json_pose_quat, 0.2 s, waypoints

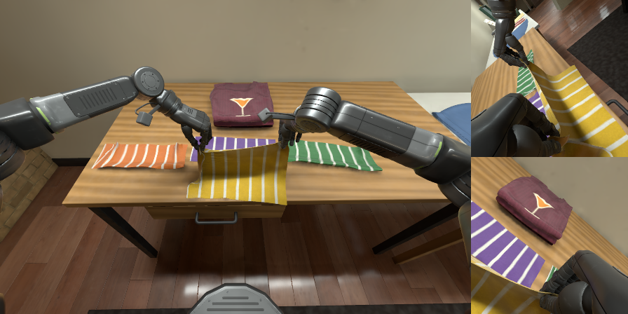R 526 -149 952, 0 0 -100, 100 1 0, 0, tips 14 42 125, 21 50 126, 4 49 126, -12 47 122, -28 49 109. L 517 110 950, 0 -1 -100, 0 100 -1, 0, tips 15 -38 126, 21 -54 127, 1 -51 127, -12 -47 122, -28 -49 109. Base. Head 0 46. Camera 98 0 1375, 66 0 -75, 0 -100 0
{"right": {"position": [0.526, -0.149, 0.952], "rotation": [0.001, -0.705, -0.710, 0.001], "gripper": 0.000, "thumb": [0.014, 0.042, 0.125], "index": [0.021, 0.050, 0.126], "middle": [0.004, 0.049, 0.126], "ring": [-0.012, 0.047, 0.122], "little": [-0.028, 0.049, 0.109]}, "left": {"position": [0.517, 0.110, 0.950], "rotation": [0.002, -0.001, -1.000, 0.003], "gripper": 0.000, "thumb": [0.015, -0.038, 0.126], "index": [0.021, -0.054, 0.127], "middle": [0.001, -0.051, 0.127], "ring": [-0.012, -0.047, 0.122], "little": [-0.028, -0.049, 0.109]}, "base": [0.000, 0.000, 0.000], "head": [0.000, 0.799]}

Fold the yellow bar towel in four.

{"right": {"position": [0.556, -0.149, 0.917], "rotation": [0.000, -0.707, -0.708, -0.002], "thumb": [0.019, 0.072, 0.111], "index": [0.019, 0.032, 0.118], "middle": [0.005, 0.041, 0.122], "ring": [-0.012, 0.048, 0.122]}, "left": {"position": [0.547, 0.110, 0.915], "rotation": [0.000, -0.001, -1.000, 0.002], "thumb": [0.019, -0.072, 0.110], "index": [0.019, -0.034, 0.118], "middle": [0.005, -0.040, 0.122], "little": [-0.027, -0.049, 0.109]}, "head": [-0.003, 0.799]}
